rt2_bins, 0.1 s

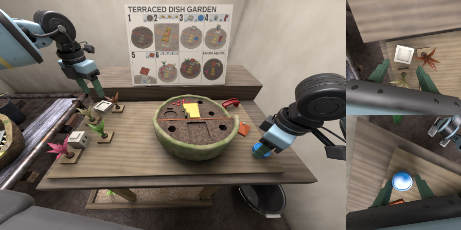R 459 -244 37, 1 -2 -100, -72 69 -2, 56. L 570 385 112, -1 0 -100, -20 -98 0, 67. Base. Head 9 46. Camera 238 12 379, 69 11 -72, 16 -99 0

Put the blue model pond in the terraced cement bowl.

0 128 128 128 128 128 128 164 128 128 128 128 128 128 99 128 128 128 128 128
